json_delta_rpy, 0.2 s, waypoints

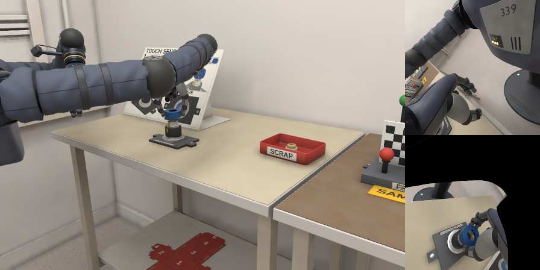R 556 -77 947, -1 0 -100, -79 62 1, 42, tips 14 17 124, 24 74 125, 6 74 125, -10 43 56, -22 42 51. L 295 32 975, 0 -1 -100, 25 97 -1, 39, tips 15 -20 125, 24 -74 126, 6 -74 125, -10 -40 66, -21 -39 60. Base. Camera 30 -1017 1209, 53 79 -30, 82 -57 -3

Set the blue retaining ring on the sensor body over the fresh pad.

{"right": {"position": {"x": 0.1, "y": 3.1, "z": -4.2}, "rotation": {"roll": -0.1, "pitch": -0.5, "yaw": 0.5}, "grip": 0.28, "thumb": {"thumb_x": 1.8, "thumb_y": 18.6, "thumb_z": -3.1}, "index": {"index_x": -1.6, "index_y": -10.0, "index_z": -2.0}, "middle": {"middle_x": -0.1, "middle_y": -8.0, "middle_z": -2.0}, "ring": {"ring_x": -0.1, "ring_y": 0.2, "ring_z": -0.2}, "little": {"little_x": 0.3, "little_y": 0.1, "little_z": 0.1}}, "left": {"position": {"x": 0.0, "y": 0.1, "z": 0.0}, "grip": 0.40, "thumb": {"thumb_x": -0.1, "thumb_y": -0.1, "thumb_z": 0.0}, "index": {"index_x": 0.0, "index_y": -0.1, "index_z": 0.0}, "middle": {"middle_x": 0.0, "middle_y": -0.8, "middle_z": 0.6}, "ring": {"ring_x": -0.1, "ring_y": -0.2, "ring_z": -0.3}, "little": {"little_x": -0.5, "little_y": 0.0, "little_z": 0.1}}}
